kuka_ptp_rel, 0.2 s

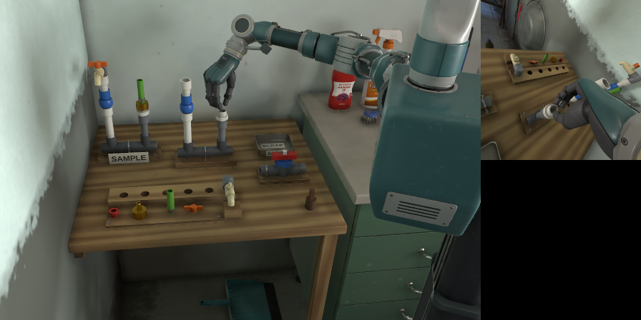R joints 62 66 -55 65 110 -80 -69, 556 -422 198, -1 0 -100, 46 89 -1, 12, tips 15 33 124, 24 61 125, 7 61 125, -10 41 64, -21 38 57. Torso joints 741. Base. Camera 132 734 793, 25 -80 -54, -95 -32 3

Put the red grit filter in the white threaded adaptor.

GRIP(15.4)
SET_ring({ring_x 0.1, ring_y -1.0, ring_z 1.4})
SET_little({little_x -0.6, little_y 1.4, little_z 0.2})
